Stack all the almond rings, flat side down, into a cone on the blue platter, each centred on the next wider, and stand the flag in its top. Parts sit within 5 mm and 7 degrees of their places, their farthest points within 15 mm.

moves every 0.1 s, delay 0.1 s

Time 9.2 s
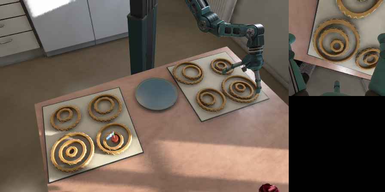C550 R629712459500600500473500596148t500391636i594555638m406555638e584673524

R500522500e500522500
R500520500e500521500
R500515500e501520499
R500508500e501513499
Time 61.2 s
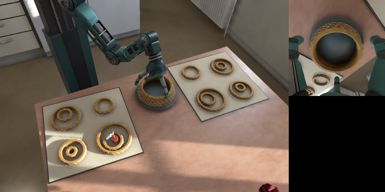C550 R513711446500600500450500586148t500403644i584548645m417548645e461698486

R467495456500513500500
R465497454500513500500
R465500454500513500500
R466502454500513501500m500500499
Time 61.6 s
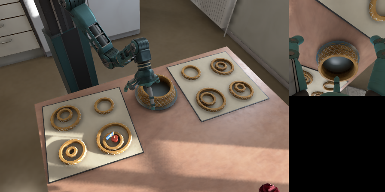C550 R499709427501600500467500594148t500403644i584548645m417548645e457696477

R466506455500513501500
R466509455499513500500
R467512455499512500500
R467515456499511500500
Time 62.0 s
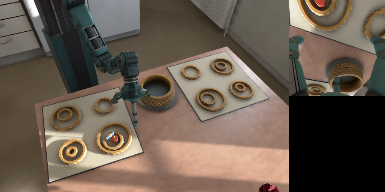C550 R484712408500600500485500599148t500403644i584548645m417548644e450694467

R467517456500510500500
R468517457499510500500
R472514462499509500500
R477511469499507500500
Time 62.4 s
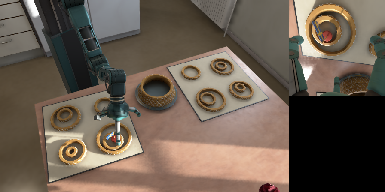C550 R471719389500600501501499600148t500403644i584548645m417548644e443691459

R485506479499505500500
R492503490
R497501497
hold
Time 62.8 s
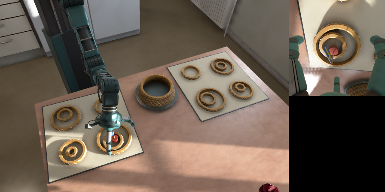C550 R465721381500600500507500600148t500403644i584548645m417548644e440688454

R500500500
hold
R501501500
R501505501
R500511501
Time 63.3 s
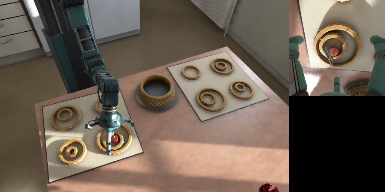C550 R465722381500600500507500600148t500403644i584548645m417548644e440688454

R500518501
R500521501
R500517500
R500510500
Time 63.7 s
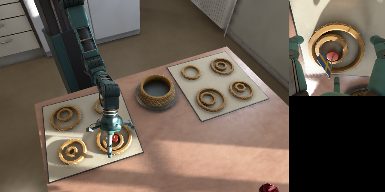C550 R465729381500600500506500600148t500403644i584548645m417548644e439690456

hold
hold
hold
Rt500504503i495497503m502499502
hold
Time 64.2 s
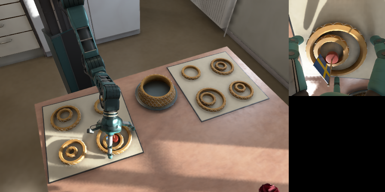C550 R465731381500600500507500600148t500403644i584548645m417548644e439691456

Rt500504503i496497503m502499502
Rt500503502i497498502m503498502
Rt500503502i498499502m503498503
Rt500503502i497499502
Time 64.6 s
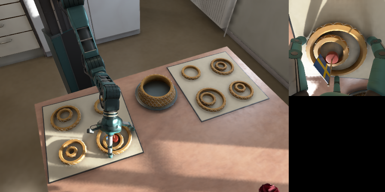C550 R465731381500600500506500600148t500408648i579545648m419547647e439691456

Rt500503502i497498502m503498502
Rt500503502i496498503m505497503
Rt500503502
Rt500499499i501501499
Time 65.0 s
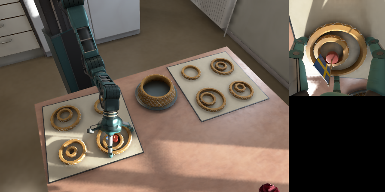C550 R465730381500600500506500600148t500411650i577544650m423544650e439691456

Rt500501500i497498501m501500500
Rt500505501i491495503m506497502
Rt500510503i486492505m511493504
Rt500510504i485491506m514492505
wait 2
Rm512493504
Rt500510503
hold
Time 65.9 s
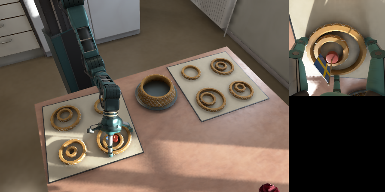C550 R465730381500600500506500600148t500413651i574543652m426542651e439691456

R500499500
R500496500
R500487500
R500473500
R500461499
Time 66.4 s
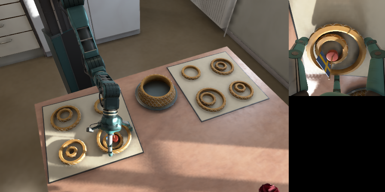C550 R465727381500600500506500600148t500413651i574543652m427542651e439690456

R500452500
R503453504500499500500
R508463511501498500500i489493504m510493504
R516475522501495500500
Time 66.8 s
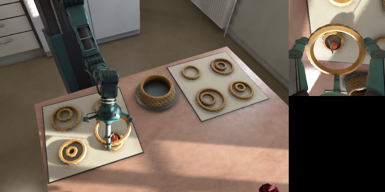C550 R466708382500600500506500600148t500413651i574542652m427542651e441684452

R525485533500493500500
R531493541500491501500
R534496545500489501500i489493504m510493504
R534498546501488500500i489493504m510492504
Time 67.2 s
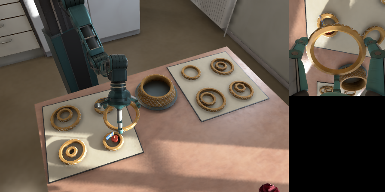C550 R477702397500600499494501600148t500413651i574543652m427542651e447686456

R534499546501488500500i489493504m510492504
R534500545501488500500i489492504m510492504
R534502545501488500500i489492504m510492504
R534503545501488500500i489492504m510492504
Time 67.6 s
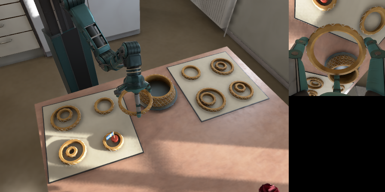C550 R491702417500600500477500597148t500413651i574543652m427542651e454691467

R534505546500487500500i489492504m510492504
R534506545500487499500i490492504m510492504
R533507544501487499500i490492504m510492504
R529506540501489500500i490492504m510492504
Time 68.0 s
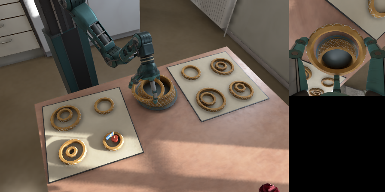C550 R505704436500600500459500591148t500413651i574543652m427542652e460694478

R524505533500490500500i490492504m510492504
R518504523500493500500t500510503i490492504m510492504
R510503513i490492504m510492504
R504501505501499500500i490492504m510492504
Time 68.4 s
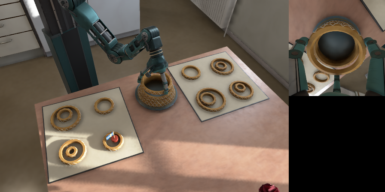C550 R515707449500600500448500585148t500413651i574543652m427542652e464695486

Ri490492504m510491504
Ri490492504m509491504
R499499499500500499500i490492504m509491504
Ri490492504m509491504
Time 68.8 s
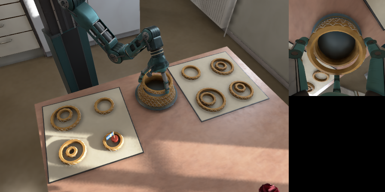C550 R515707450500600500447500585148t500413651i574543652m427542652e464695486

R500500500i490492503m509491503
R500504500i490492503m509491503
R500512500i490492503m509491503
R500516500i490492504m509491504
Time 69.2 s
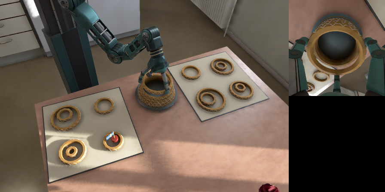C550 R515708449500600500447500585148t500413651i574543651m427542651e464695486

R500515500i490492504m509491504
R500510500t500511503i491492504m509491504
Ri491492504m509491503
Ri490491504m509491503
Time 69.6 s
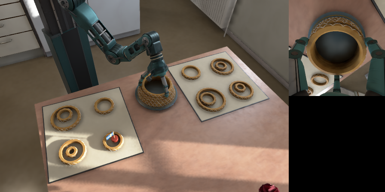C550 R515714449500600500447500585148t500413650i574543651m427542652e461698488

Ri490491504m509491503
Ri490491504m509491504
Rt500505502i495496502m504496502
Rt500500501i500500501m500500501
Rt500499500i501501500m499500500
Rt500499500i501501500m499501500
Rt500498499i501501499m499501500
Rt500497498i502501498m498501499
Rt500494496i506503496m494503496
Rt500496497
Rt500499499i503502498m496502497
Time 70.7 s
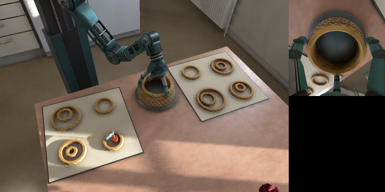C550 R515713449500600500447500585148t500408648i578545649m423545650e461698488

hold
Ri499500500
hold
R500499500m501500500
R500497500
R500490500
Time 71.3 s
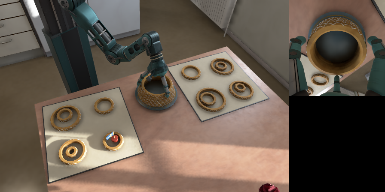C550 R515713449500600500447500585148t500407647i580546647m419547647e461698488

R499481499
R494476492
R485477482500502501500
R480481476500503501500
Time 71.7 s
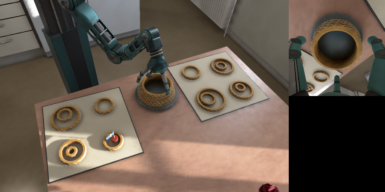C550 R514706448500600500447500585148t500407647i580546647m420546647e463695485

R481485477500503500500
R486491483500502500500
R493496490
R497500496
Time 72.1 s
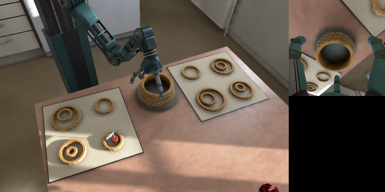C550 R507700439500600500451500587148t500407647i580546647m420546647e463692479

hold
hold
hold
B499500502
B495500509
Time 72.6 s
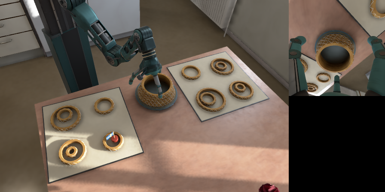C550 R506700438500600500451500587148t500407647i580546647m420546647e462692478

B490500521
R500499502 B485500533
B480499543
B476499552
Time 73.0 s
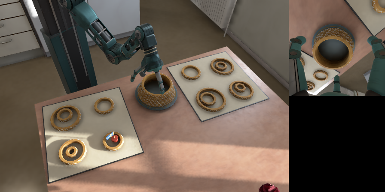C550 R508700446500600500446500584148t500407647i580546647m420546647e462692484

R500499502 B472498559
B468498566
B465498571
B463497576
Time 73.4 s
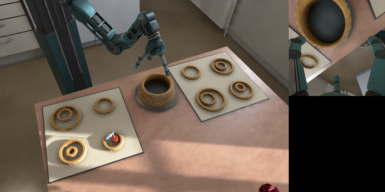C550 R512700475500600500432500574148t500407647i580546647m420546647e460692504

B462497580
B462497580
B462497579
B462497578
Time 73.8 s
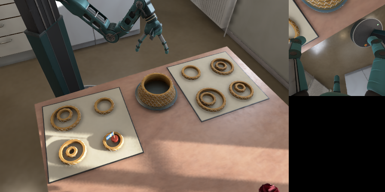C550 R509700514500600500417500556148t500407647i580546647m420546647e452692530

B464497575
R499500500 B466497570
B469498564
B472498555
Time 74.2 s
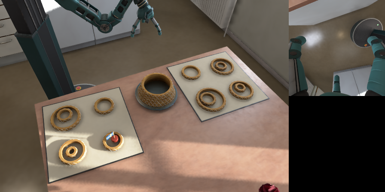C550 R497700549500600500407500536148t500407647i580546647m420546647e438692552

R501500498 B477498548
B481499540
B486499529
B491499519
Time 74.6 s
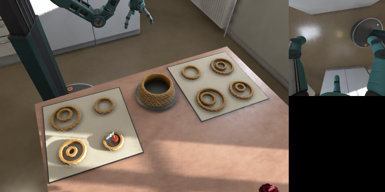C550 R485700570500600500402500521148t500407647i580546647m420546647e426692564

R501501499 B496499509
R502501498 B504499503
B513499501
B523499502
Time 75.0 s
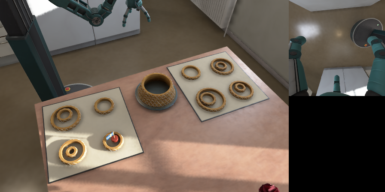C550 R482700574500600500402500518148t500407647i580546647m420546647e424692567

B533500504
B542500506
B550500505
B556500503
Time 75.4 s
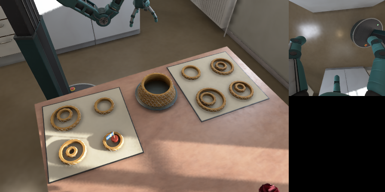C550 R495700574500600500402500519148t500407647i580546647m420546647e437692567

B562500502
B566500502
B569500502
B570501502
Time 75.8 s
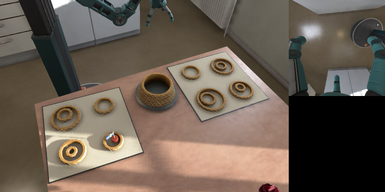C550 R521700576500600500402500519148t500407647i580546647m420546647e463692569

B570501502
B568501501
B565500499
B561500499
